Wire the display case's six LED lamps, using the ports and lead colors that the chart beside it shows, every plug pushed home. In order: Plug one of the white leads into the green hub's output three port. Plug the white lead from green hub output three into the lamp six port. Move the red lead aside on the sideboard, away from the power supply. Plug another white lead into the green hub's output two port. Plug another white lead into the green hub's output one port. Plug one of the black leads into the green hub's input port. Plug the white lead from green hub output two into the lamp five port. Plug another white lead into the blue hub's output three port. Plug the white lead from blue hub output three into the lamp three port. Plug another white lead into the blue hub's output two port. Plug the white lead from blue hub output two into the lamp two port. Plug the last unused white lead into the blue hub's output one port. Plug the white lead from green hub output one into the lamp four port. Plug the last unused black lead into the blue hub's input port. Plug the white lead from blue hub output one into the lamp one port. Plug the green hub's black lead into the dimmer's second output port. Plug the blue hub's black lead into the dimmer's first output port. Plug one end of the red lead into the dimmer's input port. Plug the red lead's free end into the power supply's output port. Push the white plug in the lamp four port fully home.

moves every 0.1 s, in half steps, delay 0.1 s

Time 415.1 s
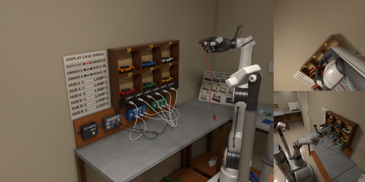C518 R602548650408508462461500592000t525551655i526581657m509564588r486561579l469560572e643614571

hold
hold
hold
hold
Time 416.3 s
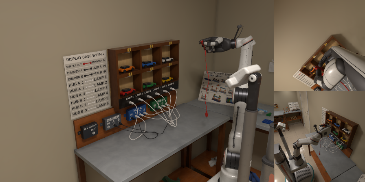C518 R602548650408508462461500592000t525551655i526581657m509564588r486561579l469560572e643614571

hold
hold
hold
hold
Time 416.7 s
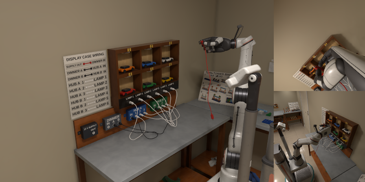C518 R602548650408508462461500592000t525551655i526581657m509564588r486561579l469560572e643614571

hold
hold
hold
hold
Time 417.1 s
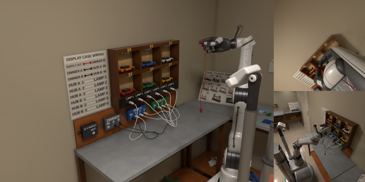C518 R602548650408508462461500592000t525551655i526581657m509564588r486561579l469560572e643614571

hold
hold
hold
hold
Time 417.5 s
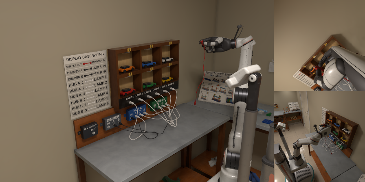C518 R602548650408508462461500592000t525551655i526581657m509564588r486561579l469560572e643614571

hold
hold
hold
hold
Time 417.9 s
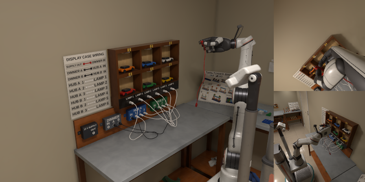C518 R602548650408508462461500592000t525551655i526581657m509564588r486561579l469560572e643614571

hold
hold
hold
hold
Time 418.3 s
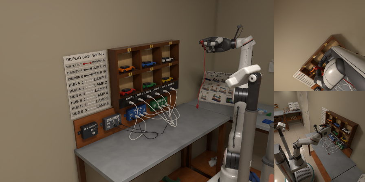C518 R602548650408508462461500592000t525551655i526581657m509564588r486561579l469560572e643614571

hold
hold
hold
hold
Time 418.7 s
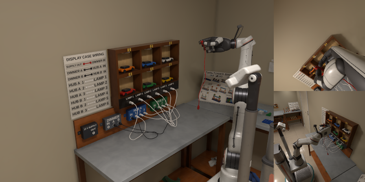C518 R602548650408508462461500592000t525551655i526581657m509564588r486561579l469560572e643614571

hold
hold
hold
hold
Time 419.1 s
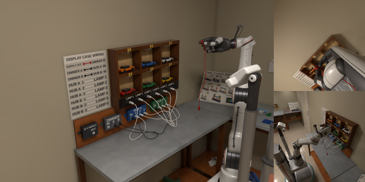C518 R602548650408508462461500592000t525551655i526581657m509564588r486561579l469560572e643614571

hold
hold
hold
hold
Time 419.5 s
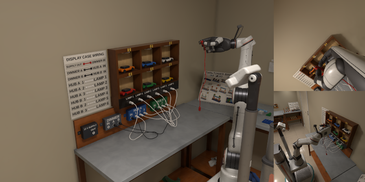C518 R602548650408508462461500592000t525551655i526581657m509564588r486561579l469560572e643614571

hold
hold
hold
hold
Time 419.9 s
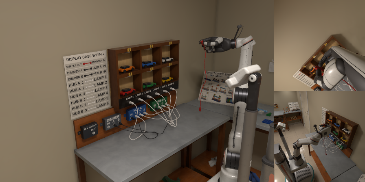C518 R602548650408508462461500592000t525551655i526581657m509564588r486561579l469560572e643614571

hold
hold
hold
hold
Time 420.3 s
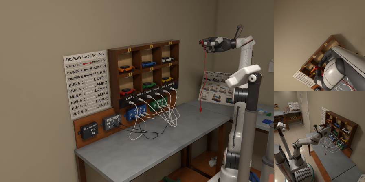C518 R602548650408508462461500592000t525551655i526581657m509564588r486561579l469560572e643614571

hold
hold
hold
hold
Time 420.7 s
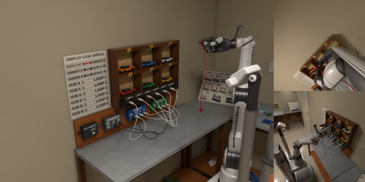C518 R602548650408508462461500592000t525551655i526581657m509564588r486561579l469560572e643614571

hold
hold
hold
hold
